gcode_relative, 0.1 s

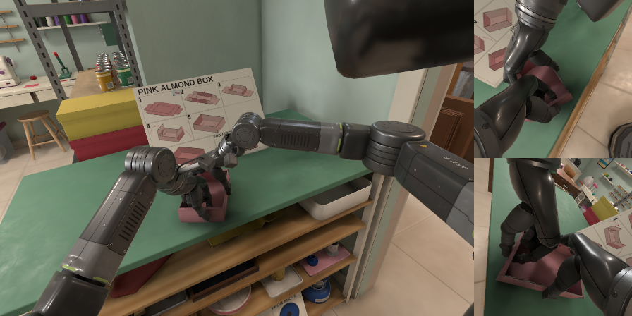R 645 -79 880, 6 7 -100, 69 72 10, 96, tips 4 -13 121, 22 115 120, 6 111 124, -10 115 117, -27 99 105. L 571 -40 874, -25 -9 -96, -76 64 14, 0, tips 18 -37 123, 21 -54 124, 6 -44 65, -10 -42 58, -22 -41 53. Camera 117 113 1319, 74 -42 -52, -53 -85 -7

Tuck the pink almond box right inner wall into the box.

T1 G91 G1 X-0.1 Y-0.4 Z0.1 A0.0 B0.0 C0.0 S95.7
T2 G91 G1 X-0.6 Y-0.9 Z-1.0 A-1.6 B-0.9 C0.8 S0.6
T2 M100 (thumb) 0.3 3.0 2.0
T2 M100 (index) 0.0 -2.9 2.0
T2 M100 (little) 0.6 0.0 -1.1
